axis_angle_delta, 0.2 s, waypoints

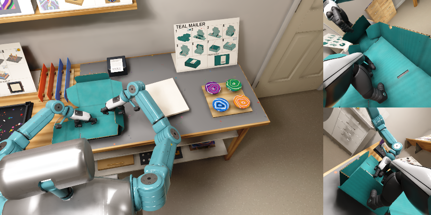R 568 -97 902, 1 17 -98, 2 98 17, 29, tips 16 17 107, 16 78 107, 6 44 74. L 586 69 800, 0 3 -100, -9 100 3, 30, tips 15 -16 107, 16 -78 107, 6 -43 74. Base. Camera -116 -246 1887, 57 -9 -82, -16 -99 0

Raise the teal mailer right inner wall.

right position: 0.1 -0.2 2.6; rotation: 0.08 0.99 -0.09 0.1; gripper: 2.9; thumb: 0.0 -0.1 0.0; index: -0.1 0.0 0.0; middle: 0.0 0.0 0.0
left position: -0.2 0.1 -1.2; rotation: 0.95 0.30 -0.11 1.6; gripper: 3.5; thumb: 0.0 0.0 0.0; index: -0.1 -1.0 0.4; middle: 0.0 0.0 0.0
base: 0.0 0.0 0.0
